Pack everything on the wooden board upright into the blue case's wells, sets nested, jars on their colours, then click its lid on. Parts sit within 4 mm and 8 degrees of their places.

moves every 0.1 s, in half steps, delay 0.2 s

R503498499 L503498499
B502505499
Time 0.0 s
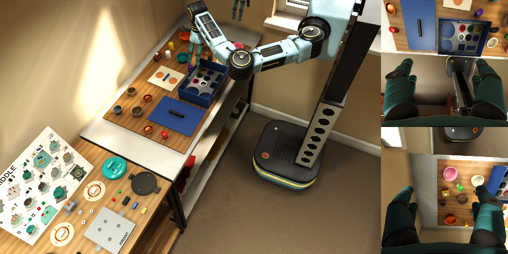C555 R551762626500600500457500410112t519434631i519566631m481566631r481434631e624720644 L493740520500600500543500590112t519566631i519434631m481434631r481566631e532700455

B506516498
B512531497
B516542496
B518546495
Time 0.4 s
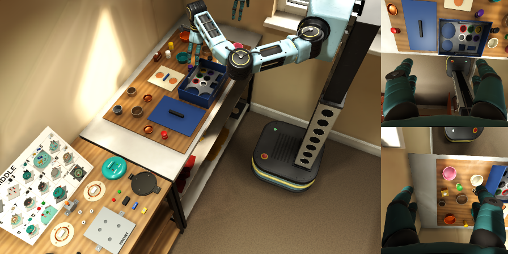C555 R549762624500600499457499410112t519434631i519566631m481566631r481434631e623720642 L491739519500600499543501590112t519566631i519434631m481434631r481566631e530700454

B516541495
B512530497
B506515499
B506507499
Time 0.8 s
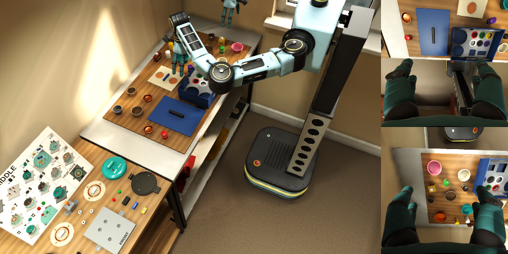C555 R534762609501600501456501410112t519434631i519566631m481566631r481434631e610720629 L474741504501600500544499590112t519566631i519434631m481434631r481566631e516700442

B514510497
B527520496
B537529495
B543534495
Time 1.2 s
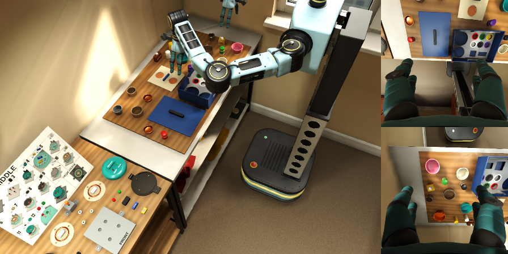C555 R533761610499600500455499411112t519434631i519566631m481566631r481434631e606720626 L474739505499600500545501589112t519566631i519434631m481434631r481566631e509700439

B544535495
B540532495
B533525495
B522517497
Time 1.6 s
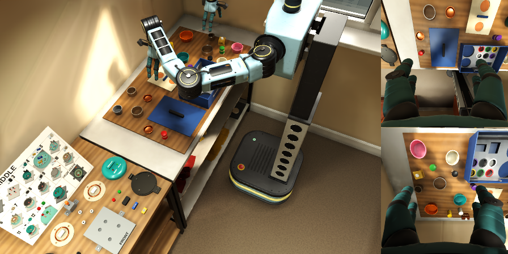C555 R507762605501600500454501411112t519434631i519566631m481566631r481434631e585720621 L445741501501600500546499589112t519566631i519434631m481434631r481566631e487700437

B510507499
hold
hold
hold
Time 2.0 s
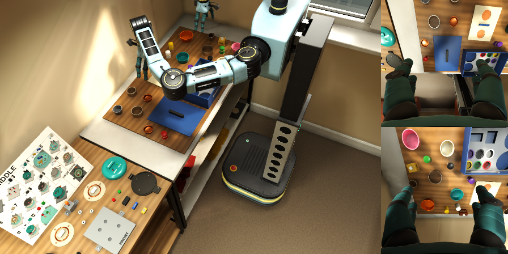C555 R500762605500600500453500412112t519434631i519566631m481566631r481434631e575720620 L437740501500600500547500588112t519566631i519434631m481434631r481566631e474700435

hold
hold
hold
hold
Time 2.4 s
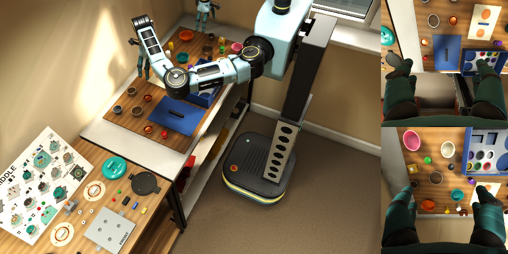C555 R501762605500600500453500412112t519434631i519566631m481566631r481434631e575720620 L439740502500600500547500588112t519566631i519434631m481434631r481566631e474700436

hold
R504464499
R503430499e486468506
R500402500e484442512
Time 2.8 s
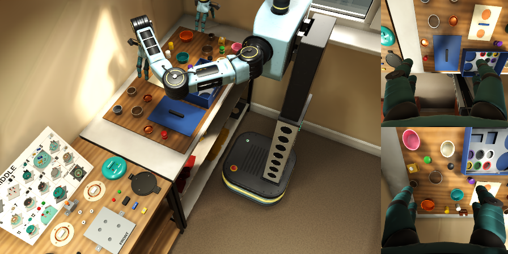C555 R501761605500600500453500412112t519434631i519566631m481566631r481434631e575720620 L438740502500600500547500588112t519566631i519434631m481434631r481566631e474700436

R501398498e487424515
R503414499e492428512
R504436499e493440508
R504464501
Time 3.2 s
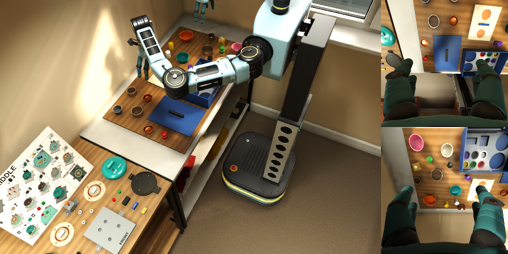C555 R500746605500600500453500412112t519434631i519566631m481566631r481434631e573712622 L438740502500600500547500588112t519566631i519434631m481434631r481566631e474700436

hold
hold
hold
hold
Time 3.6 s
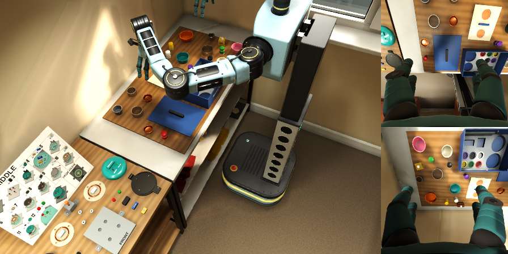C555 R500739605500600500453500412112t519434631i519566631m481566631r481434631e572704623 L438740502500600500547500588112t519566631i519434631m481434631r481566631e474701436

hold
hold
R505498497
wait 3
R503500499 L503500499
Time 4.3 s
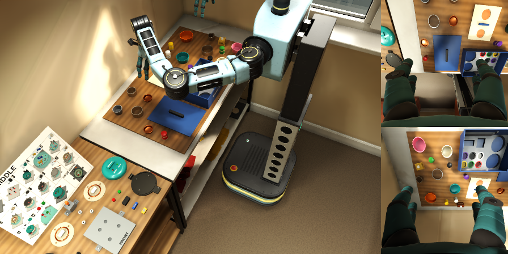C555 R501739605500600500453500412112t519434631i519566631m481566631r481434631e573704623 L438740502500600500547500588112t519566631i519434631m481434631r481566631e474701436

R503504499 L503504499
R503514499e496516499 L503514499e501514504
R503526499e496528499 L503526499e499526504
R503538499e496542499 L503538499e499540504
R503548499e496552499 L502548501e499550504
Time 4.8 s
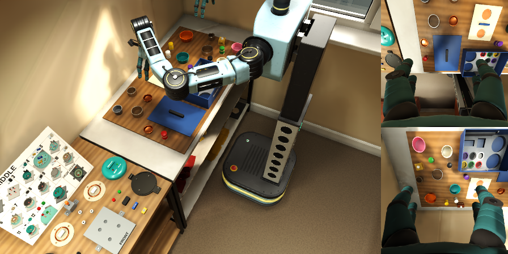C555 R501741605500600500453500412112t519434631i519566631m481566631r481434631e573705623 L438742502500600500547500588112t519566631i519434631m481434631r481566631e474701436

R503558499e498558499 L502558501e499558504
R503568499e498562499 L503568499e499562504
R503568499e498562499 L503566499e499562502
R503560499e498560499 L503560499e499558504
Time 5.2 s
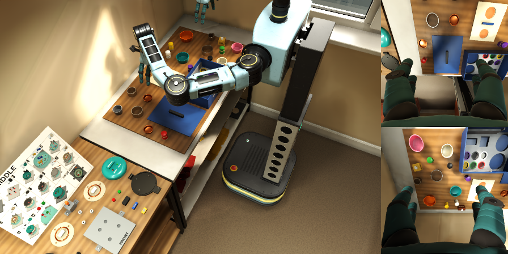C555 R501750605500600500453500412112t519434631i519566631m481566631r481434631e573713623 L438751502500600500547500588112t519566631i519434631m481434631r481566631e474709436

R503556499e498558499 L503556499e499558504
R502554501e498556499 L503556499e499558504
R502554501e496556499 L503554499e499558504
R502554501e496556499 L503554499e499556504
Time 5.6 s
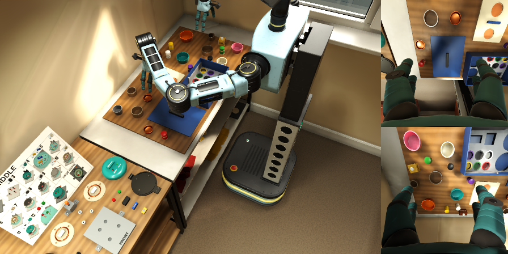C555 R501761605500600500453500412112t519434631i519566631m481566631r481434631e573724623 L438762502500600500547500588112t519566631i519434631m481434631r481566631e474720435

R503556499e496558499 L503556499e499558504
R503556499e498558499 L503556499e499558504
R503554499e496556499 L503554499e499556504
R503554499e496556499 L503554499e499556504
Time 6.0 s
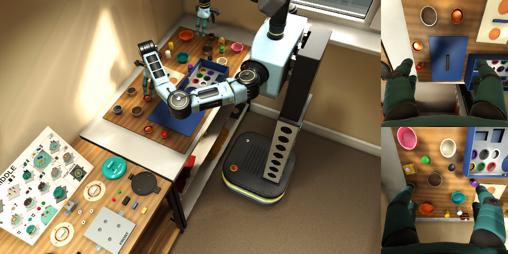C555 R501771605500600500453500412112t519434631i519566631m481566631r481434631e573734623 L438772502500600500547500588112t519566631i519434631m481434631r481566631e474730435

R503556499e496558499 L503556499e499556504
R503556499e496558499 L503554499e499558504
R503554499e496556499 L503554499e499556504
R503554499e496556499 L502554501e499556504
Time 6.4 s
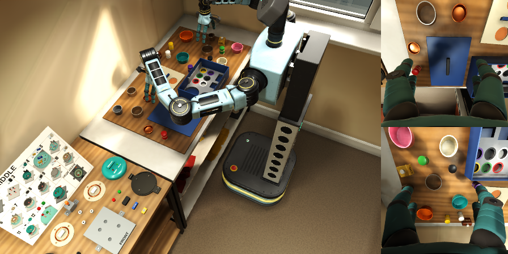C555 R501781605500600500453500412112t519434631i519566631m481566631r481434631e573744623 L438782502500600500547500588112t519566631i519434631m481434631r481566631e474740435

R503552499e496556499 L502554501e499556504
R503548499e496554499 L503548499e498554506
R502538501e494546498 L501538498e498548506
R502526501e496532499 L501524498e498534506
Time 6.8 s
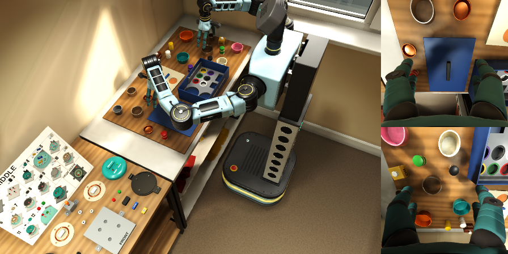C555 R501791605500600500453500412112t519434631i519566631m481566631r481434631e573754623 L438792502500600500547500588112t519566631i519434631m481434631r481566631e474749435

Re496518499 L503512499
hold
hold
hold
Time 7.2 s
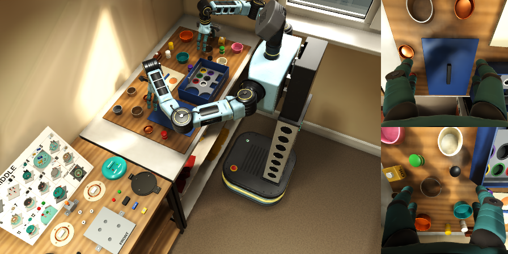C555 R501795605500600500453500412112t519434631i519566631m481566631r481434631e573760623 L438796502500600500547500588112t519566631i519434631m481434631r481566631e474756436

hold
R508504507500488500500t500511500i500490500m500490500r500510500 L506488468505498510500
R514506515500476500500t500512500i500488500m500488500r500512500 L512476437510498520500
R522508522500464500500t500511500i500489500m500489500r500511500 L520462404516496530500
R526508525500458500500t500511499i500490499m500490499r500510499 L524458390518496535500
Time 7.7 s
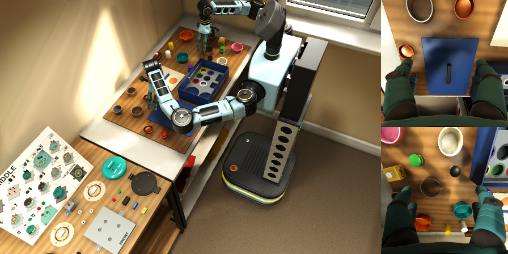C555 R501796605500600500454500411110t519437632i519564631m481564631r481436631e573760623 L438796501499600500547500588112t519566631i519434631m481434631r481566631e475756434

R525510527500454500500t500511500i500489500m500489500r500511500 L523456388519494540500
R523510528500454500500t500511500i500489500m500489500r500511500 L522458390521494540500
R523510528500454500500t500512500i500489500m500489500r500511500 L522458392521494540500
R523510526502454501500t500511500i500489500m500489500r500511500 L522458392519494540500
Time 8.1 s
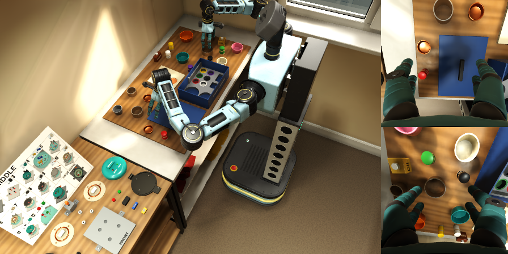C555 R505797609500600500477500403080t519453631i519549631m481549631r481451631e578760624 L441789483478597511544500590112t519566631i519434631m481434631r481566631e487754411

R523510526502454501500t500505500i500489500m500489500r500511500 L521458395515494538500
R523508526502454501500t500504500i500496500m500496500r500504500 L520462404514494534500e645482439
R521508526500454500500t500501500 L516470423511496525500e615492463
R519508525500452500500t500508498i500490498m500490498r500510498 L511480445508498515500e580502479
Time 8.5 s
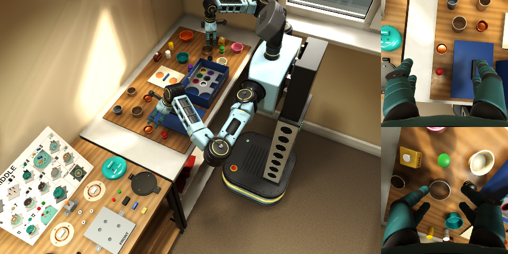C555 R508799614500600500505500400055t519465631i519536631m481536631r481464631e582761625 L444781465454587520541500591112t519566631i519434631m481434631r481566631e512749392

R520510523500452500500t500501500i500499500m500499500r500501500 L505490470504498508500
R519510525500454500500t500508499i500488498m500488498r500512498
R522508524500454500500t500497500i500502500m500502500r500498500
R522508524500454500500t500497500
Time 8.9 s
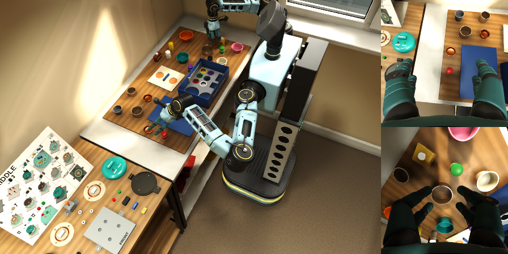C555 R512800619500600500533500406044t519470630i519530631m481530631r481470631e586760626 L446777454444579524539500592112t519566631i519434631m481434631r481566631e529749387

R522508524500454500500
R522508524502454501500
R521508526502452501500
R521508526500452500500
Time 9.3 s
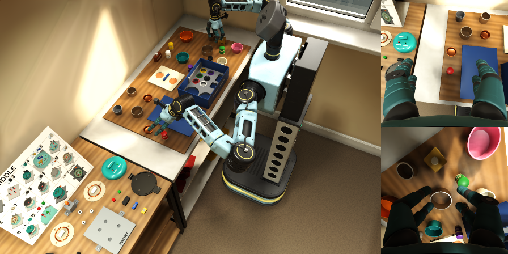C555 R515802623500600500558500419047t519468631i519531631m481531631r481469631e590760627 L446777453443579524539500592112t519566631i519434631m481434631r481566631e529749386

R521508526500454500500
R521510526500454500500
R523510526500454500500
R525510527500454500500
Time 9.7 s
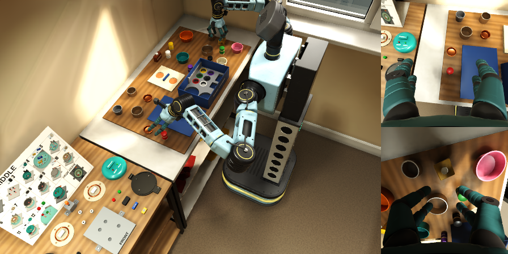C555 R519804627500600500579500439048t519468631i519532631m481532631r481468631e594760627 L446777453444579524539500592112t519566631i519434631m481434631r481566631e529749386

R525508527500458500500
R521508526500462500500
R517506520500470500500
R512504514502480501500
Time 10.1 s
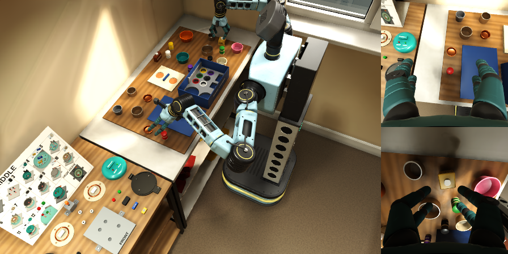C555 R522805632500600500593500463048t519468631i519532631m481532631r481468631e598760627 L446777453444579524539500592112t519566631i519434631m481434631r481566631e529749386

R508502507502488501500
hold
hold
hold
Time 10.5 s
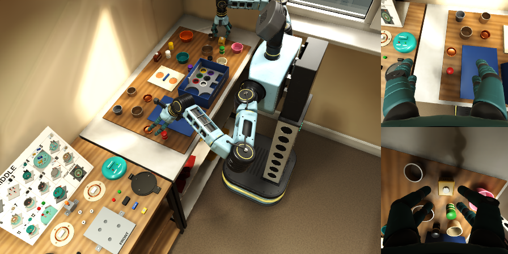C555 R525807635500600500597500477048t519468631i519532631m481532631r481468631e600760627 L446777454444579524539500592112t519566631i519434631m481434631r481566631e529749386

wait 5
L503498497
hold
hold
hold
R506516502500506500500
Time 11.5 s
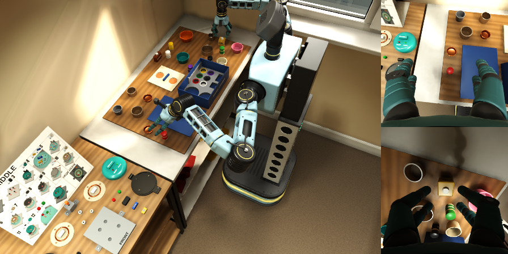C555 R525807635500600500598500478048t519468631i519532631m481532631r481468631e600760627 L446777453444579524539500592112t519566631i519434631m481434631r481566631e529749386

R507532504498512499500
R507546504
R506548502499506502500
R504542499
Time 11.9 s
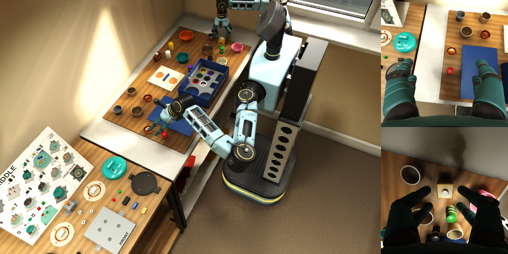C555 R525810636500600500597500474048t519468631i519532631m481532631r481468631e601760627 L446777453444579524539500592112t519566631i519434631m481434631r481566631e529749386

R503534499
R501520498500500500500
R501510498
hold
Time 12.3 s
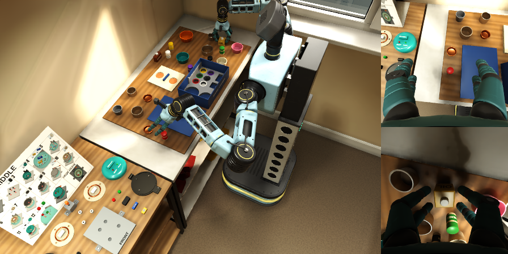C555 R526817636500600500596500472048t519468631i519532631m481532631r481468631e602762626 L446777453444579524539500592112t519566631i519434631m481434631r481566631e529749386

hold
hold
Rt500505500i500495500m500495500r500505500
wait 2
Rt500501500i500499500m500499500r500501500
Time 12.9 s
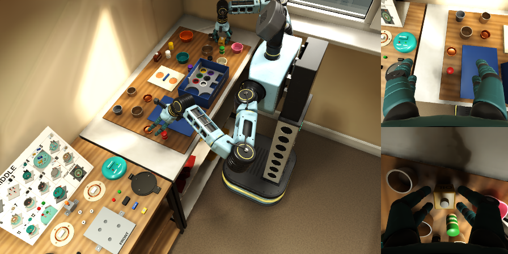C555 R526818636500600500596500472046t519469631i519531631m481531631r481469631e602762626 L446777453444579524539500592112t519566631i519434631m481434631r481566631e529749386

Rt500508498i500488497m500488497r500512497
Rt500502500i500497500m500497500r500503500
Rt500510498i500484496m500484496r500516496
Rt500520493i500470488m500470488r500530488
Rt500524491i500463483m500463483r500537483
Rt500520492i500468486m500468486r500532486
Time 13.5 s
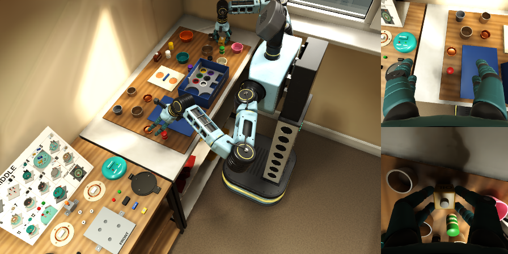C555 R526818636500600500596500472035t519474630i519525631m481526631r481474631e602762626 L446777453444579524539500592112t519566631i519434631m481434631r481566631e529749386

Rt500517494i500472489m500472489r500527489
Rt500514496i500476491m500476491r500524491
Rt500513496i500477492m500477492r500522492
Rt500513497i500478493m500478493r500521493
Rt500512497i500479493m500479493
Rr500520493
R500498500
hold
Rt500512497i500480494m500480494r500520494
hold
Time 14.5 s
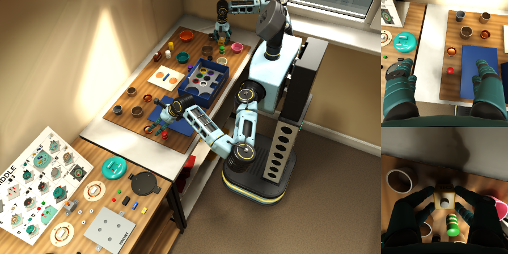C555 R526818636500600499596500472034t519475630i519525631m481525631r481475630e601762626 L446777453444579524539500592112t519566631i519434631m481434631r481566631e529749386

hold
R502468501500494500500i500481494r500519494
R502434501500488500500m500481494
R499398496498478499500t500511497
R499382485497468497500e480470504
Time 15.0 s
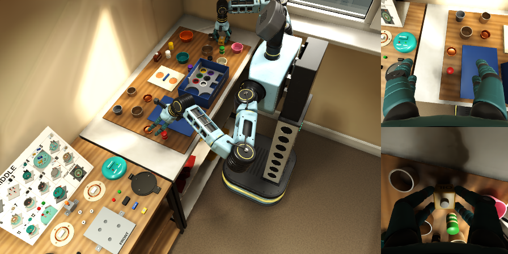C555 R525817636500600499596500473034t519475630i519525631m481525631r481475631e601762626 L446777453444579524539500592112t519566631i519434631m481434631r481566631e529749386

R494384460497462497500
R489398436497458497500
R483428407497456497500
R481458389495456494500
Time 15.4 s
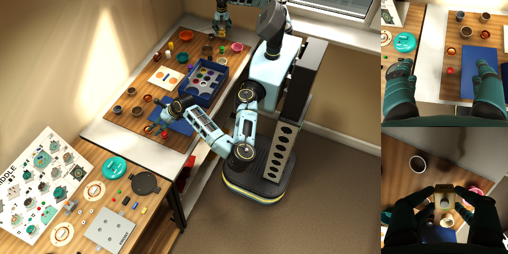C555 R525798634501600498599499489034t519475630i519525631m481525631r481475631e599757627 L446777453443579524539500592112t519566631i519434631m481434631r481566631e529749386

R478480378495456494500
R479492376495454494500e444490497
R479498374497454497500e445482495
R481500374497454497500e437476493
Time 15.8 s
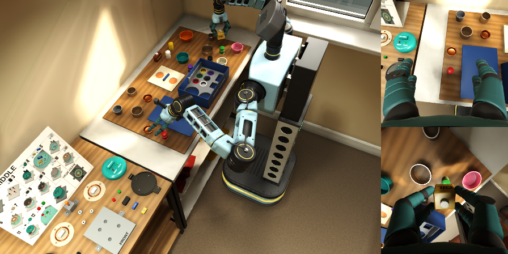C555 R521789613505600497598496519034t519475630i519525631m481525631r481475631e592756627 L446777453444579524539500592112t519566631i519434631m481434631r481566631e529749386

R479500374497454495500e431474486 Le500498500
R479500376495454494500e424472482
R479500376495454494500e418464474 Le498504499
R480500372497456495500e410468465
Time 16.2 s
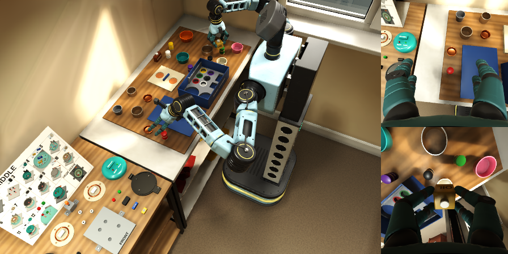C555 R517789592508600498589494545034t519475630i519525631m481525631r481475631e582753626 L446777453443579524539500592112t519566631i519434631m481434631r481566631e529748386

R480500370499456496500e406474458
R479500367499456496500e404466446
R478500369497456495500e403468436
R480502372497460495500e405478428
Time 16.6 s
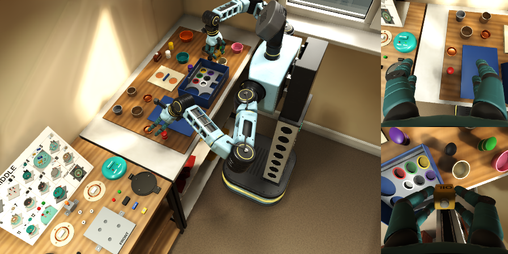C555 R513789570512599501573491567034t519475630i519525631m481525631r481475631e566747620 L446777453444579524539500592112t519566631i519434631m481434631r481566631e529749386

R481508387499466497500e417490430
R485516407499472497500 L504498501
R492524439498480499500
R498528466498486499500
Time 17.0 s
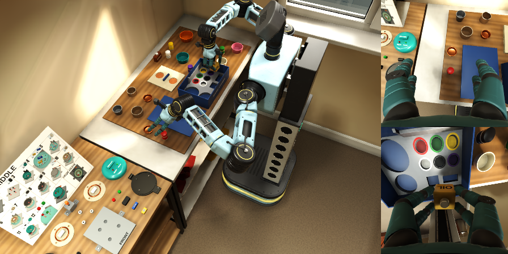C555 R509789549514599504555489583034t519475630i519525631m481525631r481475631e550743608 L446777453444579524539500592112t519566631i519434631m481434631r481566631e529749386

R502522488
hold
hold
hold
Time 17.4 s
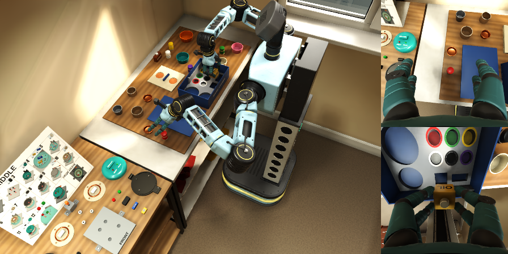C555 R509794543515599505548489587034t519475630i519525631m481525631r481475631e544744603 L446777453444579524539500592112t519566631i519434631m481434631r481566631e529749386

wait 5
R504500501
hold
hold
hold
R502512501500498500500
R502528501
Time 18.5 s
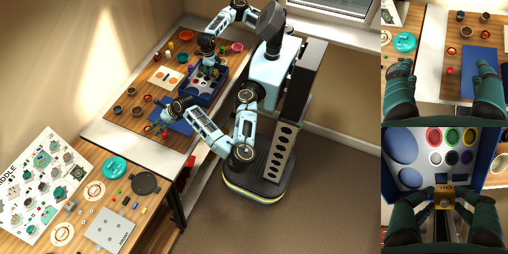C555 R509794543515599504548489587034t519475630i519525631m481525631r481475631e544744603 L446777453444579524539500592112t519566631i519434631m481434631r481566631e529749386

R502546501
R502558501
R504562501
R504558501
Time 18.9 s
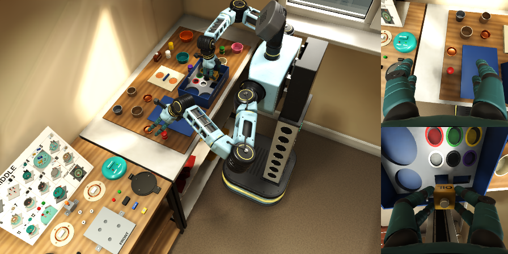C555 R509799543515599505548489587034t519475630i519525631m481525631r481475631e544746603 L446777453444579524539500592112t519566631i519434631m481434631r481566631e529749386

R504544501
R502530501i500480493m500480493
R502516501
hold
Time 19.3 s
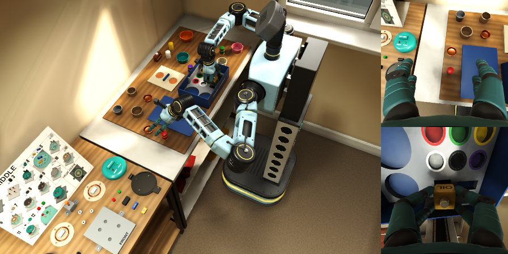C555 R509809543515599505548489587034t519475630i519525631m481525631r481475631e544751603 L446777453444579524539500592112t519566631i519434631m481434631r481566631e529749386

hold
Rr500520493
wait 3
R502502501498500499500
R503506499
R503508499
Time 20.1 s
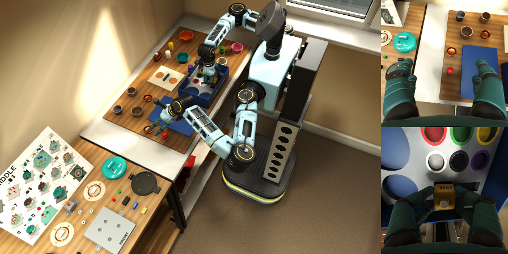C555 R509811543515599504548489587034t519475630i519525630m481525631r481475631e544752603 L446777453444579524539500592112t519566631i519434631m481434631r481566631e529749386

R503508499
hold
R502504501
R500502500
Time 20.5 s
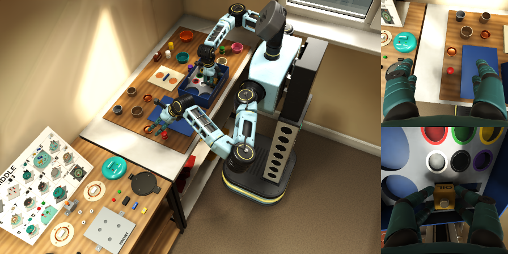C555 R509812543515599504548489587034t519475630i519525630m481525631r481475631e544753603 L446777453444579524539500592112t519566631i519434631m481434631r481566631e529749386

R498502499
hold
R500502500
R502502501499500502500
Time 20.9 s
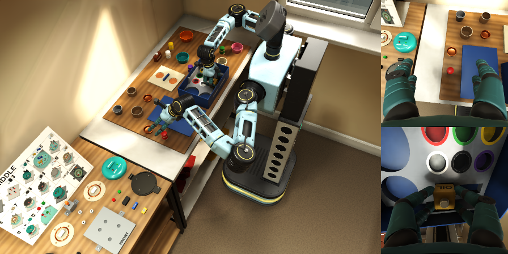C555 R508813542515599504548489587034t519475630i519525630m481525631r481475631e544753603 L446777453444579524539500592112t519566631i519434631m481434631r481566631e529749386

R506506502498500506500
R508510502496500511500
R510516503495500517500
R511518504494500519500
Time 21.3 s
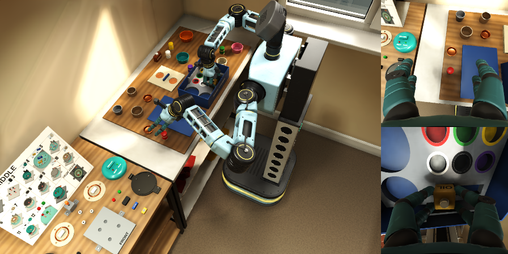C555 R508813542514599503548490587034t519475630i519525630m481525631r481475631e544754603 L446777453444579524539500592112t519566631i519434631m481434631r481566631e529749386

R511516504494500519500
R508510502
hold
hold
